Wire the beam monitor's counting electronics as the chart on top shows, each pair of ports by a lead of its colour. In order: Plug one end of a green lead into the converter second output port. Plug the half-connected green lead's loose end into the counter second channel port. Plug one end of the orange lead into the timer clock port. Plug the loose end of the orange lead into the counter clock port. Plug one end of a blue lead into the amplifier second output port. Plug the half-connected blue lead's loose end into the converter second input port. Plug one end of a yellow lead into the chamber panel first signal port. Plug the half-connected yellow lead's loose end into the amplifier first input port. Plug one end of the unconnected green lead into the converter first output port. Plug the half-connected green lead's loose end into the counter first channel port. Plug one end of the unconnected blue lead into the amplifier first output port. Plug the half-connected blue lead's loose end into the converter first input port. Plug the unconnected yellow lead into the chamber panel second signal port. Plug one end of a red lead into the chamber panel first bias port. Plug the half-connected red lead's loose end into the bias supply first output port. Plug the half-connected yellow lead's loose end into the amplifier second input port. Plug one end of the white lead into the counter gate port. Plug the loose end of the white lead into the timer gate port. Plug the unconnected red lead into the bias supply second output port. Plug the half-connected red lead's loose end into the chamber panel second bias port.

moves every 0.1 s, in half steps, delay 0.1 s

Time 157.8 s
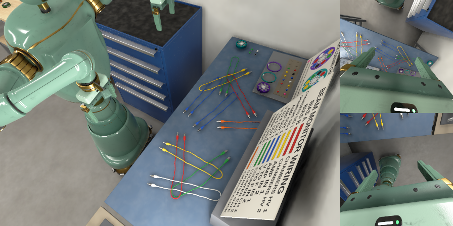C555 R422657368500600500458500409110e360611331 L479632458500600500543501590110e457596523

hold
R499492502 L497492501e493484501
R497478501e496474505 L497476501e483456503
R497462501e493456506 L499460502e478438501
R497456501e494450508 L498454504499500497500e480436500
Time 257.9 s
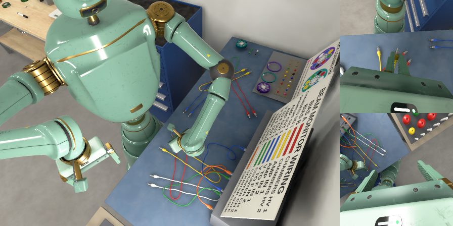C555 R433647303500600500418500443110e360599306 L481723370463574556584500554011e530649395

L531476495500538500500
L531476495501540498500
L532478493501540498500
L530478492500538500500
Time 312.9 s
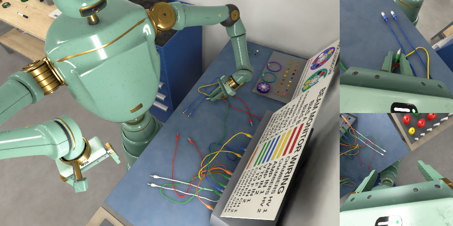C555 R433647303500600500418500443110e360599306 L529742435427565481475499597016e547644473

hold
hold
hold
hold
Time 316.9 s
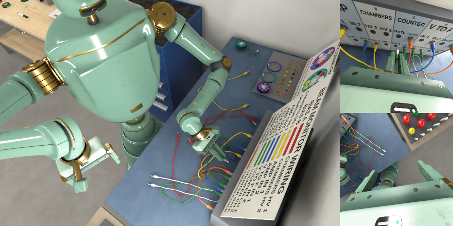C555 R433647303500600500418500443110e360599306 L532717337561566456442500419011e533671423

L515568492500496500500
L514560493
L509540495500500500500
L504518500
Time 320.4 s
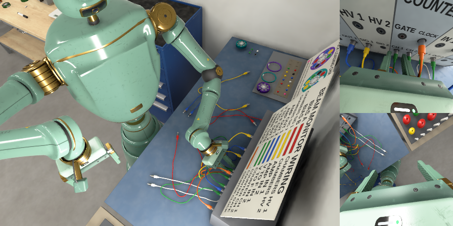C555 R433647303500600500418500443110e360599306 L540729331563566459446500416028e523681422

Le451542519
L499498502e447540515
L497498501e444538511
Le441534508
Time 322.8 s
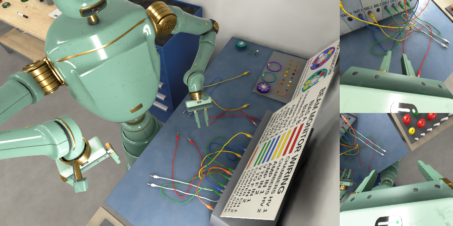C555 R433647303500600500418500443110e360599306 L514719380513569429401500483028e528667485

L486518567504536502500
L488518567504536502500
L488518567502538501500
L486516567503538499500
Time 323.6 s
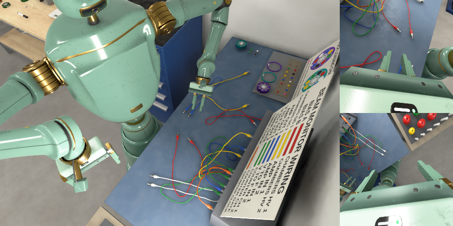C555 R433647303500600500418500443110e360599306 L508726408474572435407500538028e540635490

L486522562503536499500
L487526547501530498500e493508510
L485532522500520500500
L488538507502514501500
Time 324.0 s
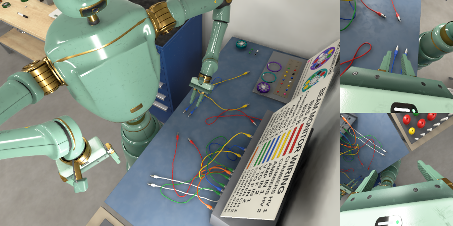C555 R433647303500600500418500443110e360599306 L505733419459573445419500559028e540635491

L491528500503510499500
L496514500
L500506500500502500500
hold
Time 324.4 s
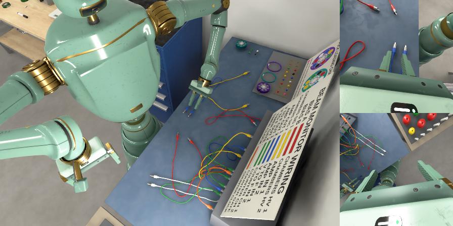C555 R433647303500600500418500443110e360599306 L504737419457573447422500563028e538640491

hold
hold
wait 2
L498500499
L498502495
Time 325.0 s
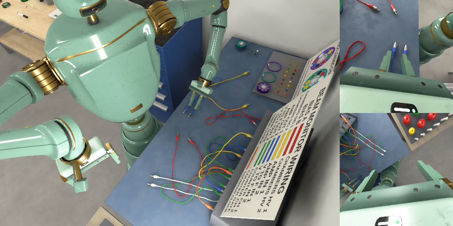C555 R433647303500600500418500443110e360599306 L504737419457573447422500563028e538640491

L498504490501500498500
L498504490
L497504492
L497506492503500499500
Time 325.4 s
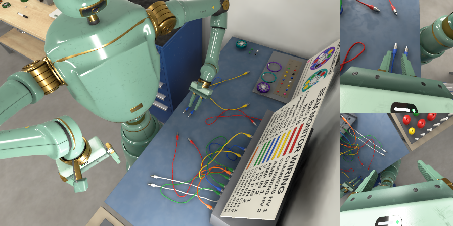C555 R433647303500600500418500443110e360599306 L504738417458573447422500563028e538642490

L498504490
L498504490
L497504492500498500500
L496506494501498498500
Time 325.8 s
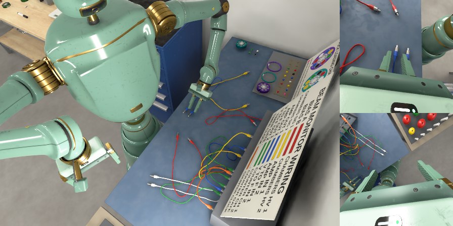C555 R433647303500600500418500443110e360599306 L503739415458574448422500563028e538644489

L496506494
L494506493
L494506493
L494506495
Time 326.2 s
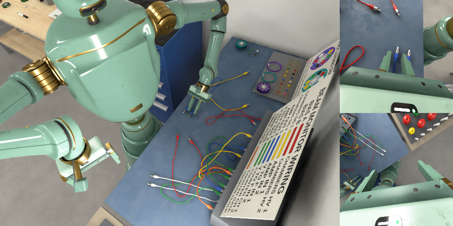C555 R433647303500600500418500443110e360599306 L502740413459574448422500562028e538647489

L495506496
L497508496
L499508497
L498508499
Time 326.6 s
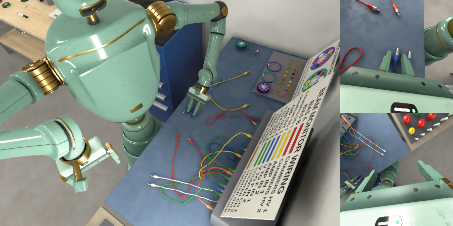C555 R433647303500600500418500443110e360599306 L501742412459574447422500562028e537649488

L500500500
hold
hold
hold
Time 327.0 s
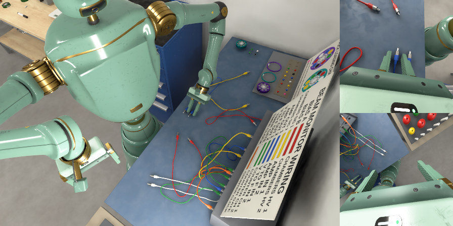C555 R433647303500600500418500443110e360599306 L501742412459574447422500562028e537649488

hold
hold
L498500499500500500472
hold
hold
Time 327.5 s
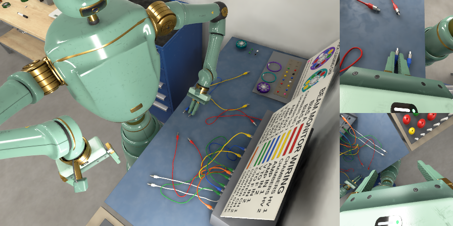C555 R433647303500600500418500443110e360599306 L501742412459574447422500562011e537649488

hold
hold
hold
L500474500493496506500
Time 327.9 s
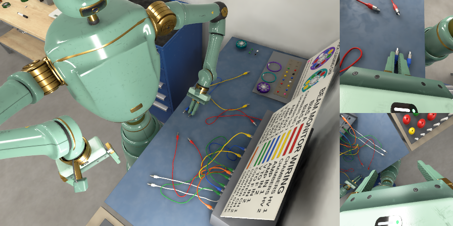C555 R433647303500600500418500443110e360599306 L501742412459574447422500562011e537649488

L502448501489492510500
L509440495487486509500
L512442488487480509500
L517450483489474506500
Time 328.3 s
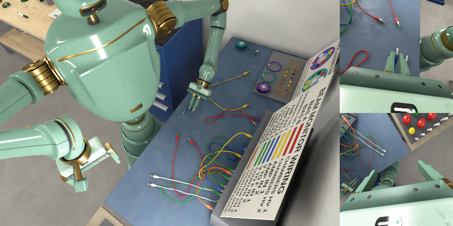C555 R433647303500600500418500443110e360599306 L503730411460567438416500554011e537640492

L527462475493468501500
L534470470498464499500
L536478466501462498500
L536482466503462499500
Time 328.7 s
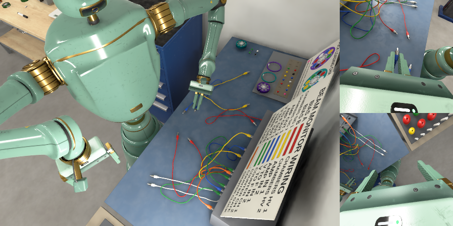C555 R433647303500600500418500443110e360599306 L509724405476565428405500532011e536637495

L536484466503462499500e503506495
L533486467503464499500e502510496
L533486467503464499500e497520496
L534484465503462499500e494528499
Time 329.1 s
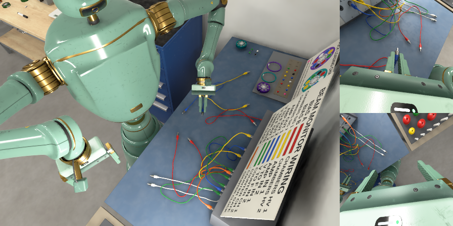C555 R433647303500600500418500443110e360599306 L517720398497567426400500504011e536639494

L536484466504462500500e490536498
L535484468504464500500e488540497
L533486467504464500500
L533486467504464500500
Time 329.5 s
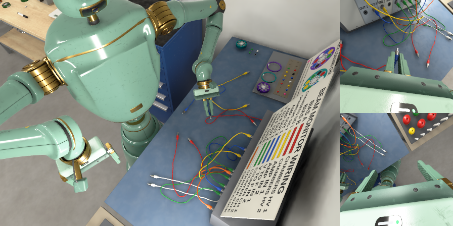C555 R433647303500600500418500443110e360599306 L525717391517570430403500476011e534649493

L532484469504464502500
L532484469502462501500
L532486469502462501500
L533486467504464502500
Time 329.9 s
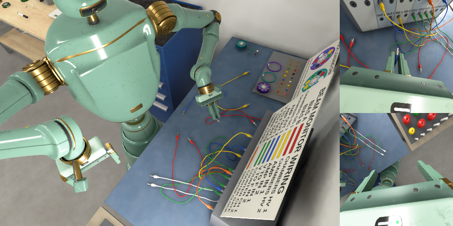C555 R433647303500600500418500443110e360599306 L532714385534571439413499450011e529663488

L535486468504464502500
L538488467504462502500
L540496466504462500500
L544508463504466500500
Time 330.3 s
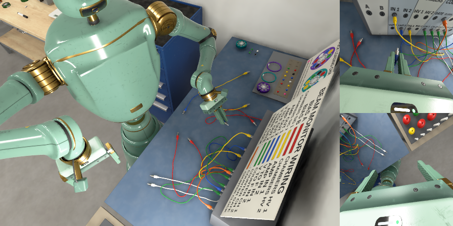C555 R433647303500600500418500443110e360599306 L540712378548574453430500428011e523678475

L546524462502472501500
L548540463500480500500
L546550468500490500500
L544554472500494500500
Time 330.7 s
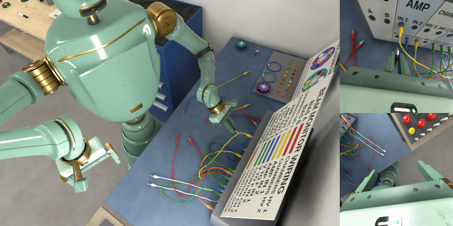C555 R433647303500600500418500443110e360599306 L551720370554575462442500418011e521685463

L540552477
L531542481499498497500
L518524491
L507508499
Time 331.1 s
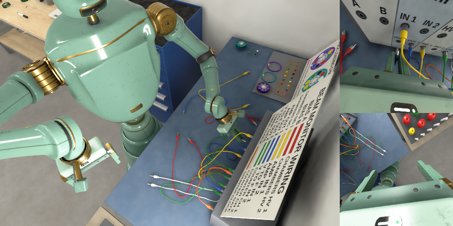C555 R433647303500600500418500443110e360599306 L557729366555574463444500417011e521686459

hold
hold
hold
L500500500
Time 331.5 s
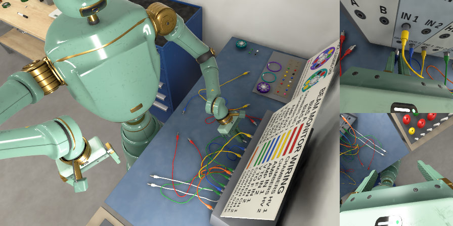C555 R433647303500600500418500443110e360599306 L558729366556574463444500417011e522686458

hold
hold
hold
hold
hold
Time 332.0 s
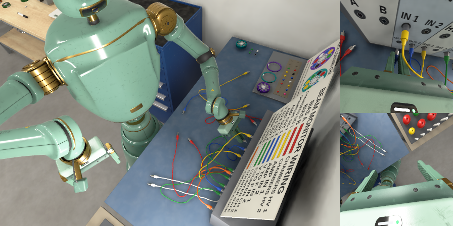C555 R433647303500600500418500443110e360599306 L558729366556574463444500417011e522686458

L508496493500498500500
L518494486
L518494486
L513498491
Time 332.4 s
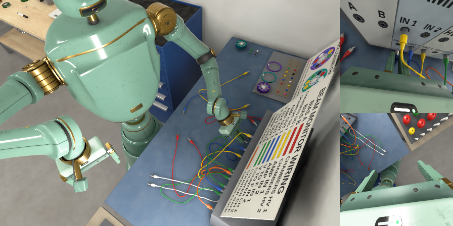C555 R433647303500600500418500443110e360599306 L560729364556574463445500417011e522685456

L512498493
L513498491
L516498490e499502488
L516498490
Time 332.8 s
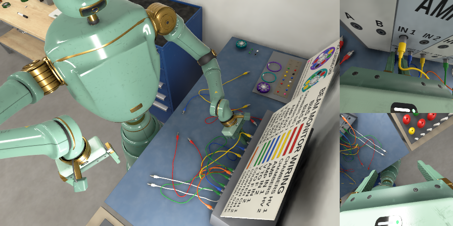C555 R433647304500600500418500443110e360599306 L562729363556575464445500417011e523685454

L516498490
L515498492
hold
hold
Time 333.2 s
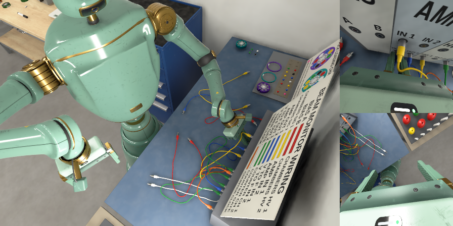C555 R432647304500600500418500443110e360599306 L563729362555575464445500417011e523685453

hold
hold
hold
hold
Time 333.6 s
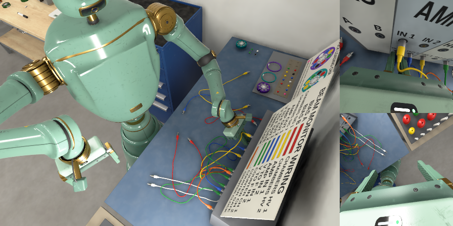C555 R432647304500600500418500443110e360599306 L563729362555575464445500417011e523685453

hold
hold
hold
hold
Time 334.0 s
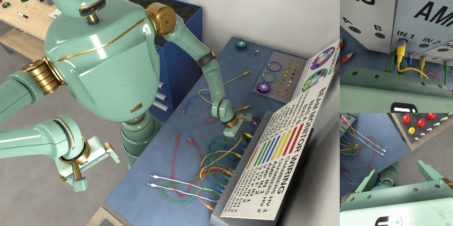C555 R432647304500600500418500443110e360599306 L563729362555575464445500417011e523685453

L506498496
L500498500498500499517
hold
hold
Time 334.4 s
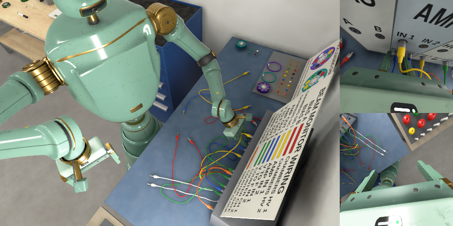C555 R433647303500600500418500443110e360599306 L563728362555575463445500417028e523685453

hold
L496498503
L487484509
L474466517500502500500
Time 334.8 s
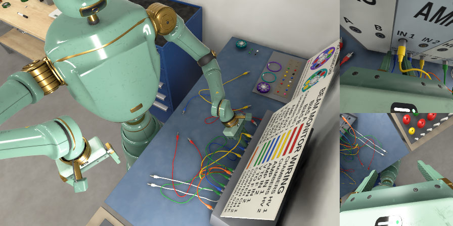C555 R433647303500600500418500443110e360599306 L562727363556574463445500417028e523685455

L464448525500504500500
L457438531500504500500
L453436535500506500500
L450442536500508500500
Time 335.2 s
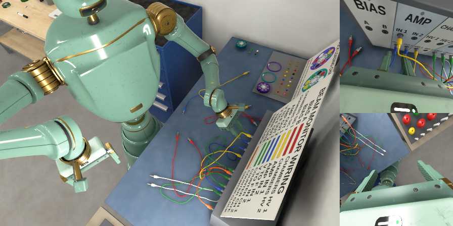C555 R433647303500600500418500443110e360599306 L553715369554574461441500419028e523684462

L446456545500516500500
L441476554500524500500e507466574
L441498561500532500500e512448587
L445514560500536500500e517430590
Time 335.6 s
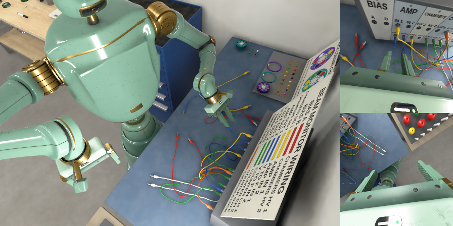C555 R433647303500600500418500443110e360599306 L540709379547574452429500430028e524677477

L445522560500536500500
L445524560499536502500
L446524559499538502500
L448524559500538500500
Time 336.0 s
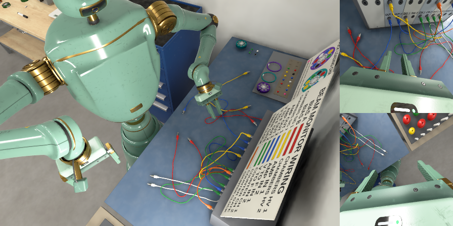C555 R433647303500600500418500443110e360599306 L528714392532574441412500452028e529658492

L446524559500538500500
L447522557500536500500
L449522558502536501500e515438511
L448524559502536501500e518442504
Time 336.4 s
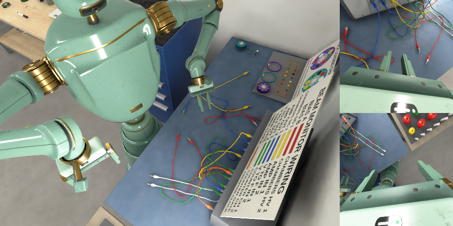C555 R433647303500600500418500443110e360599306 L516719404515574434402500478028e533642497

L448524559500538500500e523450489
L446524559500538500500e529458476
L446524559502538501500e530470470
L449522556502536501500e517482477
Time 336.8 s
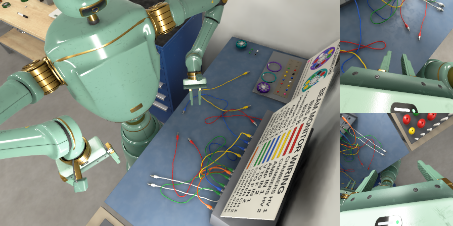C555 R433647303500600500418500443110e360599306 L505724416496574433400500506028e538633493

L448526555499538502500e503498495
L451530548499536502500e488512512
L460542530500528500500e473536525
L472548507500520500500e464550530
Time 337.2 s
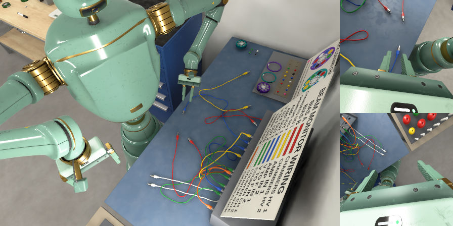C555 R433647304500600500418500443110e360599306 L495732425480574436405500530028e536636495

L485532495499512502500
L493514497
L498504499500502500500
hold
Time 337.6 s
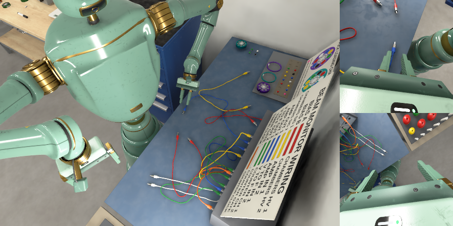C555 R433647303500600500418500443110e360599306 L493737425476574437407500536028e532641498

L502500501
hold
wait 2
L500500496
L502502492
